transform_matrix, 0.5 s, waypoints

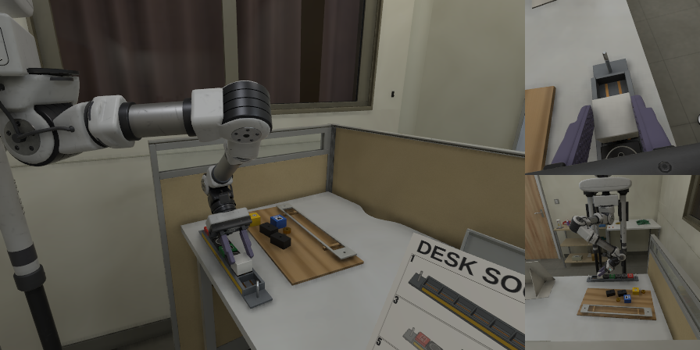R 586 -62 68, -1 -75 -66, -100 1 0, 41. Base. Camera 326 -648 480, 46 84 -29, 87 -49 -1
matrix: -0.002 -1.000 -0.007 0.586 -0.658 0.007 -0.753 -0.062 0.753 0.003 -0.658 0.068; gripper: 0.041
base: 0.000 0.000 0.000

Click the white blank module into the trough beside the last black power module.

matrix: -0.002 -1.000 -0.007 0.585 -0.659 0.006 -0.752 -0.062 0.752 0.003 -0.659 0.039; gripper: 0.033
